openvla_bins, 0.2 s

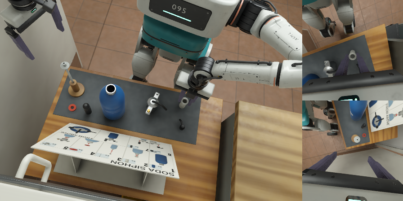R -344 -194 755, -10 38 92, -54 76 -37, 128. L 140 0 954, -10 37 92, 92 39 -6, 31. Base. Camera 931, 10 -38 -92

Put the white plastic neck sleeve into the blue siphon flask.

128 128 128 128 128 128 255 128 127 127 128 128 128 42 128 128 128
